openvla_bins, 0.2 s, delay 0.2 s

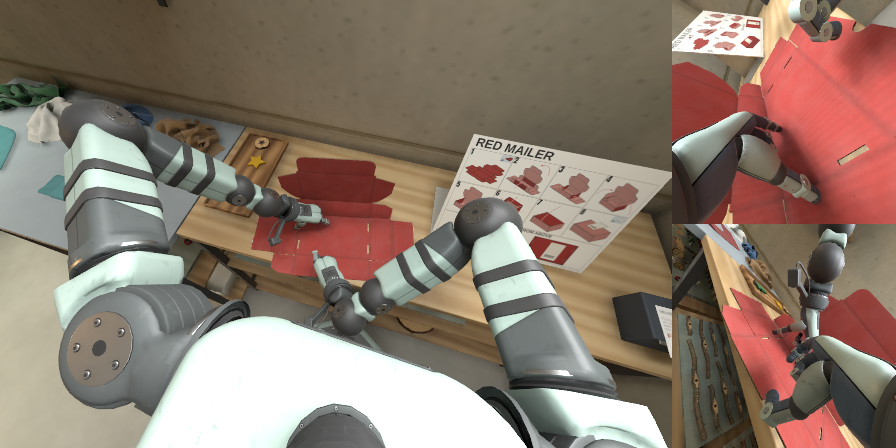R -40 125 668, -13 16 98, -34 -94 11, 29, tips 13 11 91, 13 68 91, 5 37 63, -8 34 55. L -73 4 755, -2 32 95, -99 14 -7, 61, tips 13 11 103, 12 -89 104, 5 -37 63, -8 -34 55. Base. Head 17 62. Camera 1461, 0 -47 -88

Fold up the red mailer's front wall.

127 128 128 128 128 128 92 128 128 128 128 128 128 128 128 128 128 128 128 128 128 128 128 128 128 193 128 128 128 128 128 127 128 128 128 128 128 128 128 128 128 128 128
